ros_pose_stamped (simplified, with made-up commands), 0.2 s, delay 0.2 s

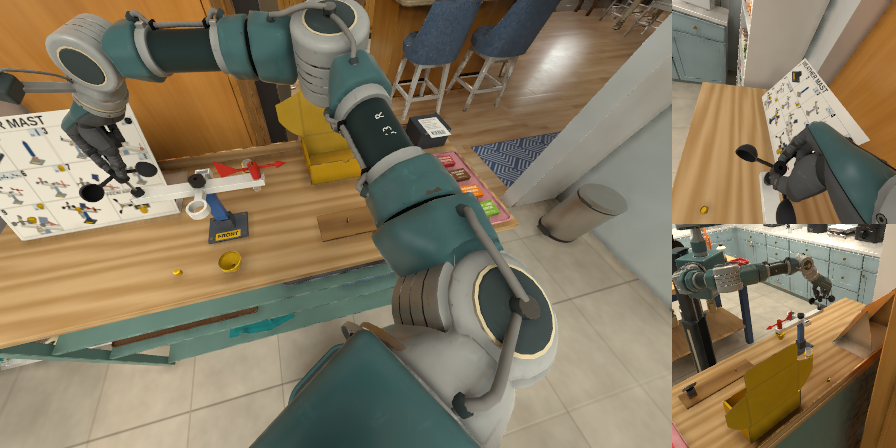R 661 37 247, -12 22 -97, 90 43 -1, 8, tips 15 29 125, 16 60 126, 7 44 66, -10 42 59, -21 41 54. Base. Head -44 56. Camera 106 -52 558, 40 -38 -83, -69 -73 0
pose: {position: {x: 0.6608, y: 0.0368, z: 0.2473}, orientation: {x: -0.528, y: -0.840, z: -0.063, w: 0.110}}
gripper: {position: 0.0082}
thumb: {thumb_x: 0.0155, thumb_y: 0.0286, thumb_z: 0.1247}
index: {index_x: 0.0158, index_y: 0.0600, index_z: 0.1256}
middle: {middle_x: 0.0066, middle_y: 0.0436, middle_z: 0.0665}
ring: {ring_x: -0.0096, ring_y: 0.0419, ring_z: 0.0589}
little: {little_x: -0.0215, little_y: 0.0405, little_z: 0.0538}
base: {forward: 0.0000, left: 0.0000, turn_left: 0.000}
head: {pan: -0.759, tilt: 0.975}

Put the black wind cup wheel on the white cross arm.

pose: {position: {x: 0.6613, y: 0.0367, z: 0.2378}, orientation: {x: -0.528, y: -0.840, z: -0.063, w: 0.109}}
gripper: {position: 0.0000}
thumb: {thumb_x: 0.0163, thumb_y: 0.0352, thumb_z: 0.1234}
index: {index_x: 0.0162, index_y: 0.0545, index_z: 0.1246}
middle: {middle_x: 0.0065, middle_y: 0.0435, middle_z: 0.0668}
ring: {ring_x: -0.0097, ring_y: 0.0421, ring_z: 0.0587}
little: {little_x: -0.0211, little_y: 0.0406, little_z: 0.0539}
base: {forward: -0.0001, left: 0.0002, turn_left: 0.000}
head: {pan: -0.757, tilt: 0.975}
